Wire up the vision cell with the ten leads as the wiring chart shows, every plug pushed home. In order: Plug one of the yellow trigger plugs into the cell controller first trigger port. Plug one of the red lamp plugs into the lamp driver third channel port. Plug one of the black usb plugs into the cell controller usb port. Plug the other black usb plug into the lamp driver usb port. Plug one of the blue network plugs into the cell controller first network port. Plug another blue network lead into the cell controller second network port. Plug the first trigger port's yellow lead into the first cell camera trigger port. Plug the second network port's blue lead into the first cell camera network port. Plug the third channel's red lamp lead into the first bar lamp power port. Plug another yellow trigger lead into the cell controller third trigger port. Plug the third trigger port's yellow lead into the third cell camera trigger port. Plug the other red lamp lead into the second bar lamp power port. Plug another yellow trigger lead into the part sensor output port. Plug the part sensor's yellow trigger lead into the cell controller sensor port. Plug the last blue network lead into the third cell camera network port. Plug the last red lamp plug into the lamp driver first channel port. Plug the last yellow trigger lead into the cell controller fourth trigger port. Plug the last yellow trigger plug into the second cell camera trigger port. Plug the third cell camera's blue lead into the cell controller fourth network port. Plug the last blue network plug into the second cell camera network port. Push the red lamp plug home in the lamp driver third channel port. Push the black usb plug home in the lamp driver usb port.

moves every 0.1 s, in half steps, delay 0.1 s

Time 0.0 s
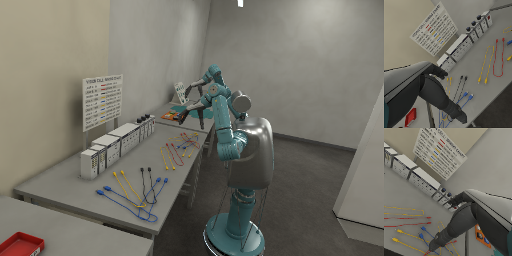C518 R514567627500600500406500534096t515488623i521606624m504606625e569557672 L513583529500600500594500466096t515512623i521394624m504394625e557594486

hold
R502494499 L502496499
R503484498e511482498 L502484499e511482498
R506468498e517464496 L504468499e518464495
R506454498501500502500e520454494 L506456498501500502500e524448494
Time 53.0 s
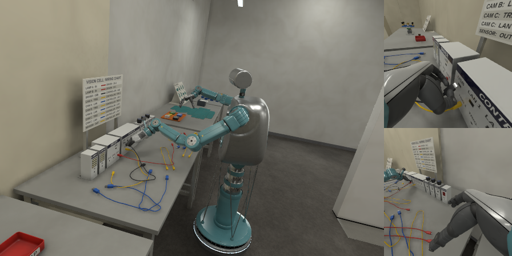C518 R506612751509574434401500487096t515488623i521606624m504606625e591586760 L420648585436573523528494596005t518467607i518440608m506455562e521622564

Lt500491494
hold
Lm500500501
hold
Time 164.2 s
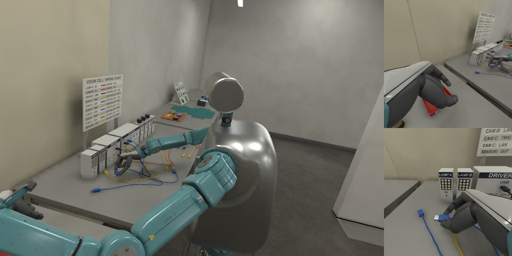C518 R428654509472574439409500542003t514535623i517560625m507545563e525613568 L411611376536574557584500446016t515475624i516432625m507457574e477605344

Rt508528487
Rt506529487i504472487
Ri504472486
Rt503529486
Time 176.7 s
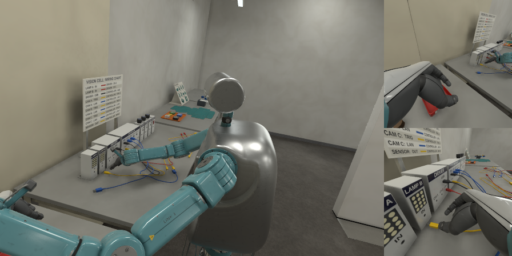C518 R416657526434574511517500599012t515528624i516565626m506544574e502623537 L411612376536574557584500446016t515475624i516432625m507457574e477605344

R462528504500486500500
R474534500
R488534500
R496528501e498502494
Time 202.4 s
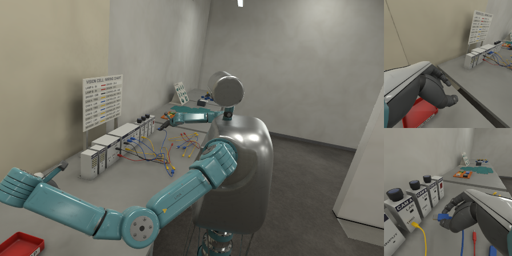C518 R462637651434575510513499599002t514535624i520560625m507545562e562589606 L415612400536574556584500446016t515475624i516432625m507457574e482605368

R416510510502514499500t507532485i505469484
R418520492502512499500t507532484
R431528490503510501500
R447530496503506501500
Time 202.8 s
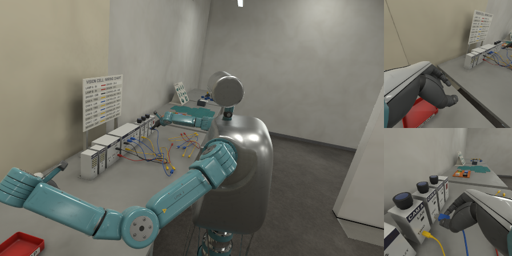C518 R445640653435575515522499597003t516535624i516560625m507545562e543601601 L415612399536574556584500446016t515475624i516432625m507457574e481605368

R465526501
R479518502
R490508499t502529486i506472486
Rt500522491i504478491m500500499
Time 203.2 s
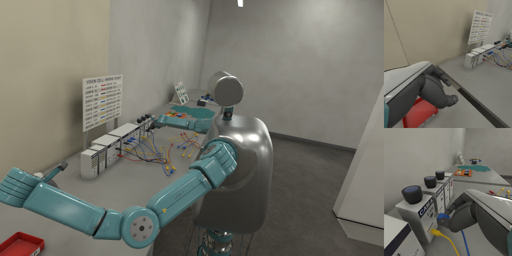C518 R439645654436575517524498597002t519535624i516560625m507545562e533605596 L415612400536574556584500446016t515475624i516432625m507457574e481605368

Rt499514495i503485495
Rt499513495i502487495
Ri502486495
Rm500500501
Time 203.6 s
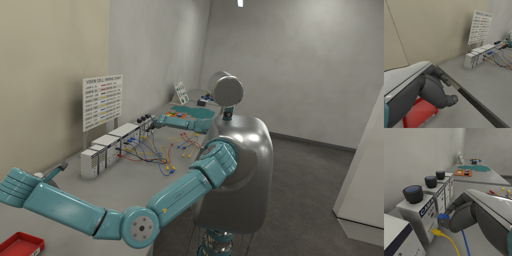C518 R439645654436575517524498597003t518534624i516561625m507545562e532605596 L415612400536574556584500446016t515475624i516432625m507457574e481605368

hold
hold
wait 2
R499500503
hold
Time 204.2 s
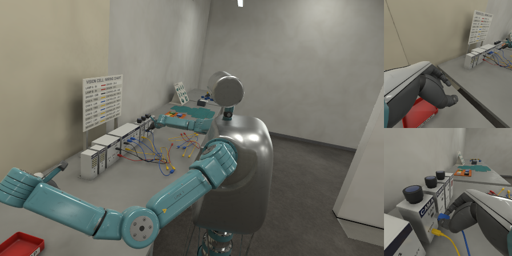C518 R439645654436575517524498597003t518534624i516561625m507545562e532605596 L415612400536574556584500446016t515475624i516432625m507457574e481605368

hold
hold
Rt499514496
hold
hold
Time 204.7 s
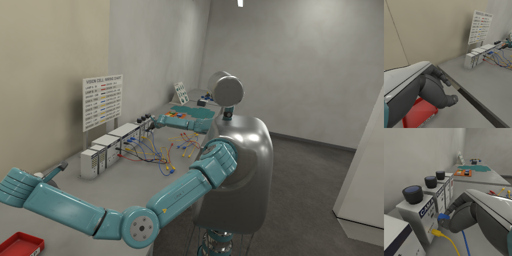C518 R439645654436575517524498597004t518534624i516561625m507545562e532605596 L415612400536574556584500446016t515475624i516432625m507457574e481605368

hold
hold
hold
R498500501502496496500
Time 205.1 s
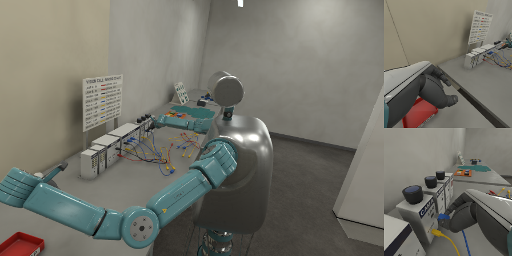C518 R439645654436575517524498597004t517534624i516561625m507545562e532605596 L415612400536574556584500446016t515475624i516432625m507457574e481605368

R498500501506494494500
R498500501506492494500
R498500501507492496500
R497500502507494496500
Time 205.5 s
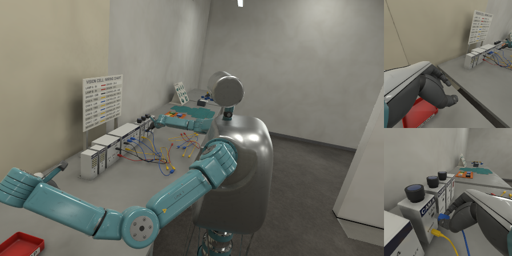C518 R438645654437576517520495598004t517534624i516561625m507545562e532605596 L415612400536574556584500446016t515475624i516432625m507457574e481605368

R497500499505494497500
R497500499503496498500e499492503
hold
hold
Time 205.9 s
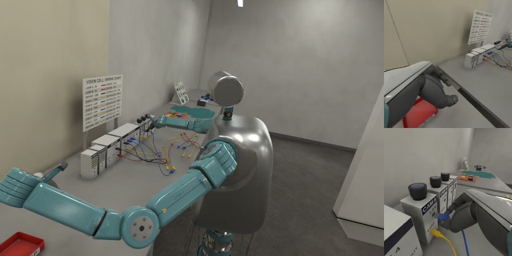C518 R438645654439577517516491598004t517534624i516561625m507545562e532604596 L415612400536574556584500446016t515475624i516432625m507457574e482605368

hold
hold
hold
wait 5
R498500501494502502500
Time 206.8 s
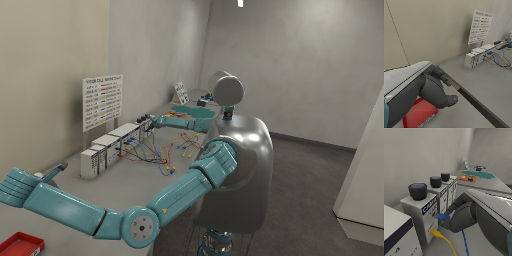C518 R438645654439577518516490598004t517534624i516561625m507545562e532604596 L415612400536574556584500446016t515475624i516432625m507457574e482605368

R497500502491504504500
R494500502492504503500
R492500503
R492500503
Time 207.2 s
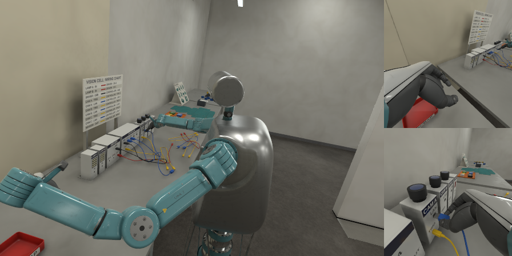C518 R437645654438577515519496598004t517534624i516561625m507545562e530604596 L415612400536574556584500446016t515475624i516432625m507457574e482605368

R494498502
hold
hold
hold
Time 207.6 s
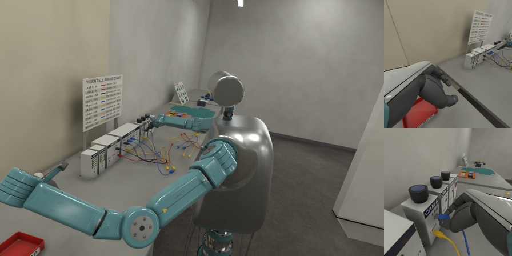C518 R436645655438577515519496598004t516534624i516561625m507545562e529604595 L415612400536574556584500446016t515475624i516432625m507457574e482605368

hold
hold
R497502499
hold
hold
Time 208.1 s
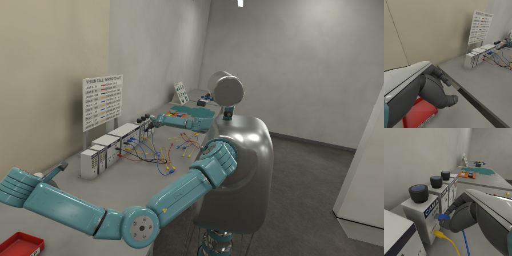C518 R436645655438577515519496598004t516534624i516561625m507545562e528604595 L415612400536574556584500446016t515475624i516432625m507457574e482605368

hold
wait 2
R494500499
R492500498t500516494i503484494
R490500499t501519493i504481492
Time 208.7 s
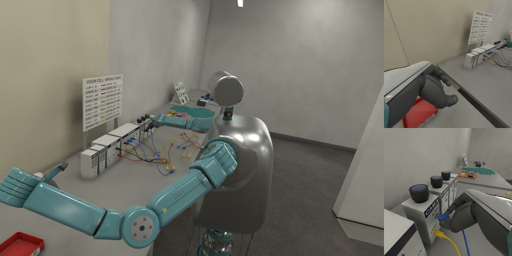C518 R436645655438577515519496598004t516534624i516561625m507545562e528604595 L415612400536574556584500446016t515475624i516432625m507457574e482605368

R487500499t501523491i504477490
R486500497t502525489i504474488
R483500497t503528487i503471485
R481500496t504531485i500468483
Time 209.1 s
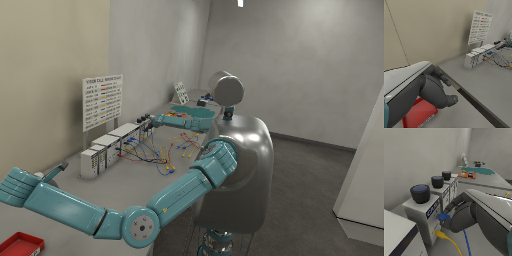C518 R435645655438577516520496598003t515535624i522561625m507545562e526604594 L415611400536574556584500446016t515475624i516432625m507457574e482605368

R481500496t506530486
R482502498t508530486
R481502496i506469484
hold
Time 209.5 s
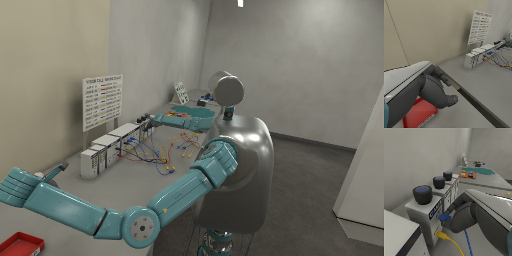C518 R433645655438577516520496598002t512536623i516561625m507545562e524603593 L416611399536574556584500446016t515475624i516432625m507457574e482605368

R483504497
hold
Rt510531485
hold
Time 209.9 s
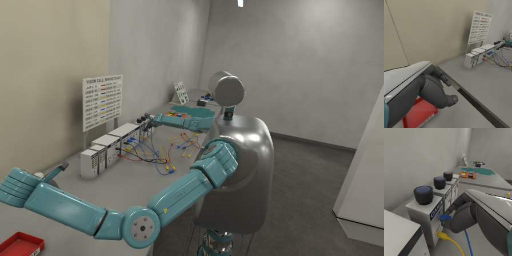C518 R433645655438577516520495598002t512536623i516561625m507545562e523603592 L416611399536574556584500446016t515475624i516432625m507457574e482605368

R491502497
R503500498
R507500500t504516494i503483494
Rt499500500i500499500
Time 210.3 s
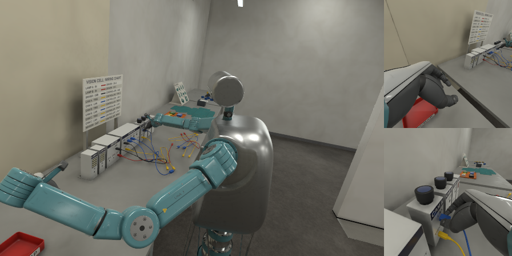C518 R433645655438577515519495598002t515535624i516561625m507545562e524603593 L415612400536574556584500446016t515475624i516432625m507457574e482605367

Rt499499500i500501500
Rt499499500i500501500
Rt499499499i500501499
R503500501t499498499i500502499
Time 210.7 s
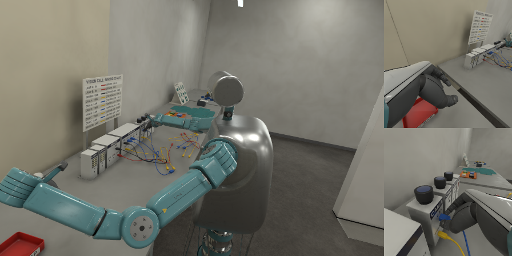C518 R433645655438577515518496598006t514533624i516563625m507545562e525603593 L415612399536574556584500446016t515475624i516432625m507457574e482605367

Rt499497500i500503500
Ri500502500
R503500501498500501500t500497500i500500501m500499502
R506502498t501497500m500499506
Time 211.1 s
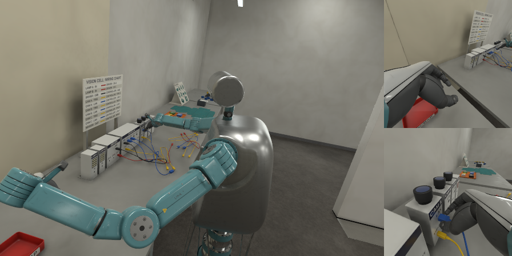C518 R434645655438577515519496598010t513530624i516566625m507545563e525603593 L415612400536574556584500446016t515475624i516432625m507457574e482605368

R512502497498502504500i500500501
R517502496498504504500m499500505
R518502498498504504500t501499501
R517504496498502504500m500500502
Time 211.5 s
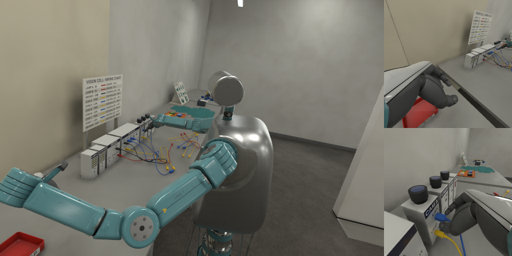C518 R436645655436576515521498598012t514528624i516566626m506544569e529604595 L415612400536574556584500446016t515475624i516432625m507457574e482605368

R513504498498502504500m500500502
R512502500497502502500m500500502
Rm500500502
Rm500500502
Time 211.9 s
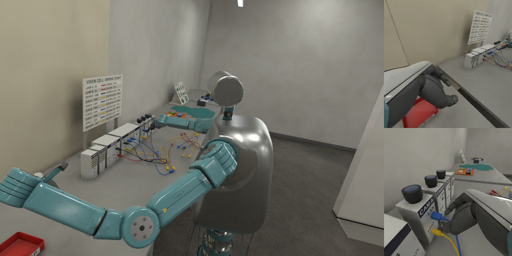C518 R439646654435574515522500598013t515527624i516566626m506544571e533605596 L415612400536574556584500446016t515475624i516432625m507457574e482605368

Rm500500502
Rt500506500i500494500m500500503
hold
Ri500493500
Rt500501499i500497499
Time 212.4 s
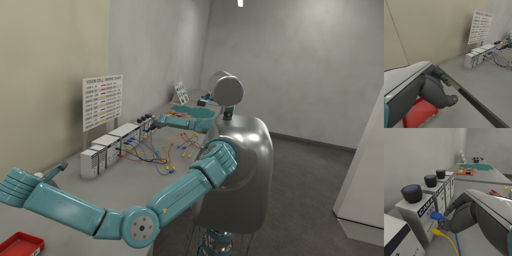C518 R439646654435574515522500598006t515532625i516561626m506544574e533605596 L415612400536574556584500446016t515475624i516432625m507457574e482605368

Rt501506499i501493498m500500499
Rt500502500i500499500m499500500
Rt500503500i500497500
Rt500503501i500497501
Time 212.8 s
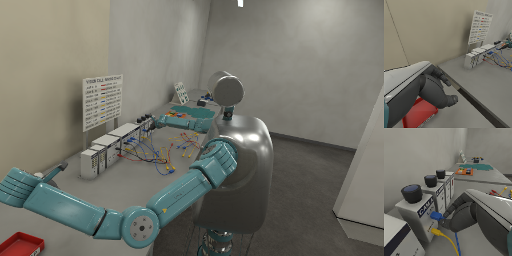C518 R439646654435574515522500598000t515536624i516557625m506544574e533605596 L415612400536574556584500446016t515475624i516432625m507457574e482605368

Rt500504500i501495500
Rt500504500m501500500
Rt500507498i501492498
Rt502520492i504479491m501500497
Rt504532484i507467482
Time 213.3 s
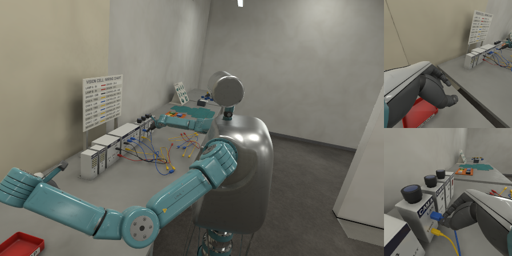C518 R439646654435574515522500598000t515537625i516554626m506544574e533605596 L415612400536574556584500446016t515475624i516432625m507457574e482605368

Rt505536481i508464478m500500497
Ri508465479m500500497
Rm500500497
Rm500500497
Rm500500497
Rm500500497
hold
Rm500500497
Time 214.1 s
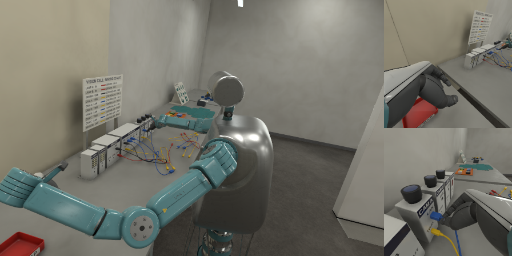C518 R439646654435574515522500598000t515539624i516553626m507544567e533605596 L415612400536574556584500446016t515475624i516432625m507457574e482605368

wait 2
Rt504534483m500501498
Rt503524489i505476487m500500501
Rt501503497i501498497m500500502
Rt500488500i499516500m500499506
Rt500485501i499515500
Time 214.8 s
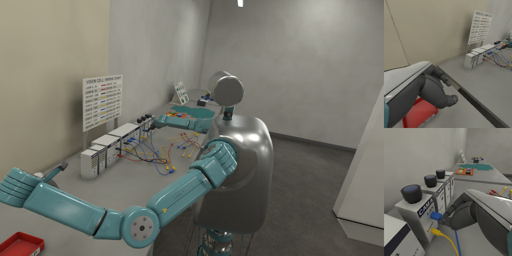C518 R439646654435574515522500598000t515539624i516554626m507544565e533605596 L415612400536574556584500446016t515475624i516432625m507457574e482605368

Rt499484501i498516500
Rt499493500i499506500m500500502
Rt500499500i500501500m500500502
R503500501i500498500
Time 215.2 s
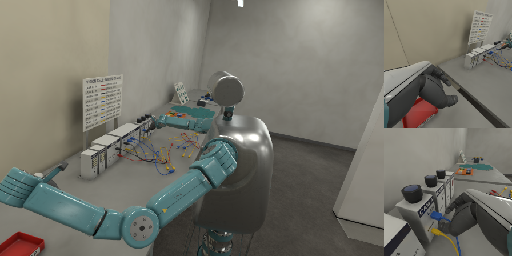C518 R439646654435574515522500598018t515524624i515570625m507543569e533605596 L415612399536574556584500446016t515475624i516432625m507457574e482605368

R506494498m500500502
R512484497m500500502
R521470496
R531462492m499500502
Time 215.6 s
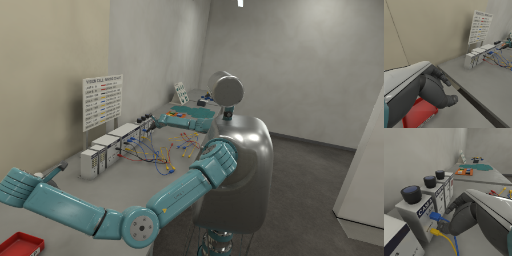C518 R440644654435574515522500598016t515525624i515569625m507543572e535604597 L415612400536574556584500446016t515475624i516432625m507457574e482605368

R541456490m499500502
R547454491e558466526
R544464490
R538478492
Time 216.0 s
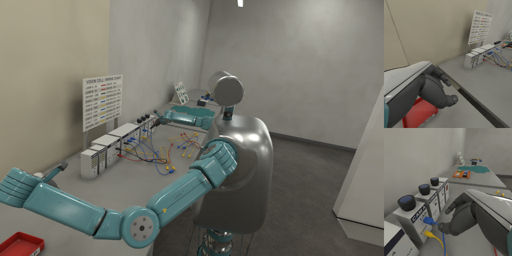C518 R448635652435574515522500598016t515525624i515569625m506543574e545599602 L415612400536574556584500446016t515475624i516432625m507457574e482605368

R521490496
hold
R500500500
hold
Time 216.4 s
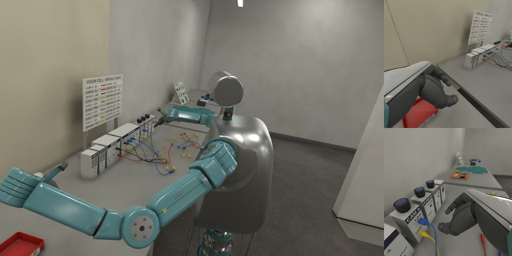C518 R453632651435574515522500598016t515525624i515569625m506543574e551596604 L415612400536574556584500446016t515475624i516432625m507457574e482605368

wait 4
R501498502
hold
hold
hold
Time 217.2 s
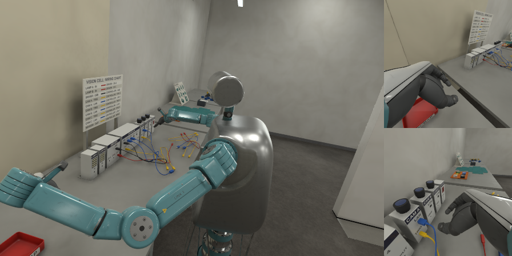C518 R454632651435574515522500598016t515525624i515569625m506543574e551596604 L415612400536574556584500446016t515475624i516432625m507457574e481605368

B500499500
B500495500
B499488500
B498481500
B498474500
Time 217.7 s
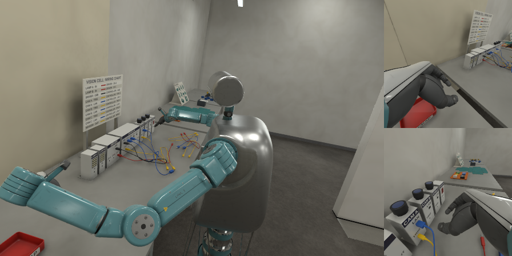C518 R455632654435575515522500598016t515525624i515569625m506543574e552596607 L416612403536574557584500446016t515475624i516432625m507457574e482605370

B498469500
B498464500
B497458500
B496453500
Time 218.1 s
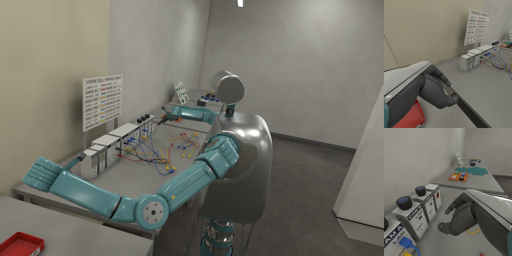C518 R459632668435575515522500598016t515525624i515569625m506543574e555596620 L420612417536574557584500446016t515475624i516432625m507457574e486605383

B496448500
B496444500
B496441500
B496438499
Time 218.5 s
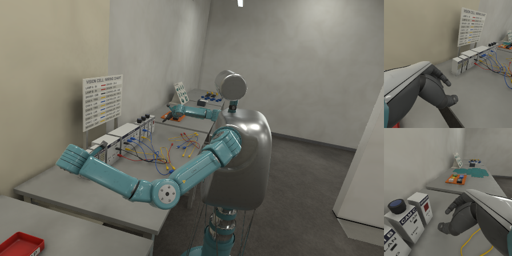C518 R466632692435575515522500598016t515525624i515569625m506543574e562596642 L427612440536574557584500446016t515475624i516432625m507457574e493605405

B495435499
B495433500
B495431500
B495430500
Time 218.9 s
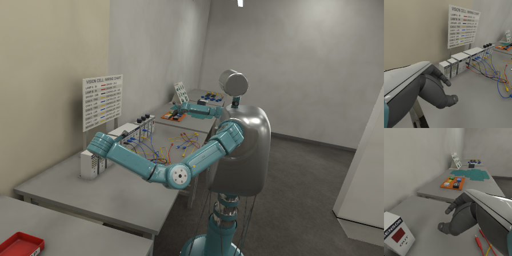C518 R475632720435574515522500598016t515525624i515569625m506543574e571596670 L436612469536574556584500446016t515475624i516432625m507457574e501605433

B495430500
B495430500
B495431500
B495432500
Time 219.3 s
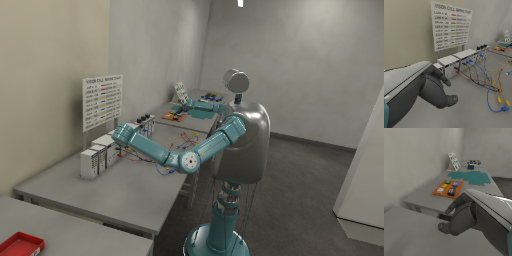C518 R484632751435575515522500598016t515525624i515569625m506543574e580596700 L445612499536574556584500446016t515475624i516432625m507457574e510605464

B495434500
B495436500
B496439500
B496443500
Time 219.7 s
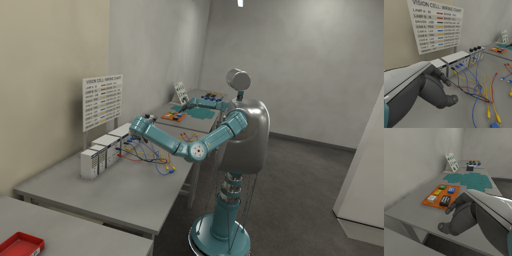C518 R493632779435574515522500598016t515525624i515569625m506543574e589596729 L454612528536574556584500446016t515475624i516432625m507457574e519605492

B496447500
B496452500
B497456499
R499500498 B497461499
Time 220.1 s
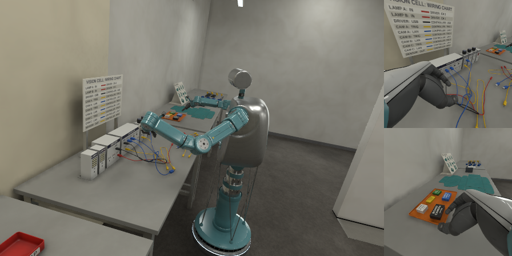C518 R500632802435574515522500598016t515525624i515569625m506543574e596596752 L461611550536574556584500446016t515475624i516432625m507457574e526605516

B498467500
B498473500
B498479500
B499485500
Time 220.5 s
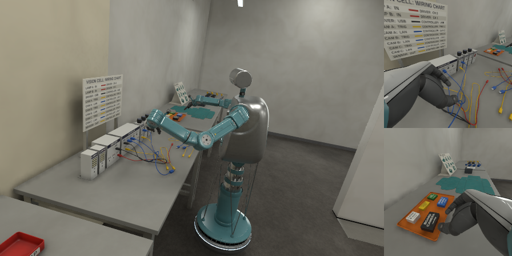C518 R504632815435574515522500597016t515525624i515569625m506543574e601596767 L465612564537574556584500446016t515475624i516432625m507457574e530605531

B500491500
hold
hold
hold
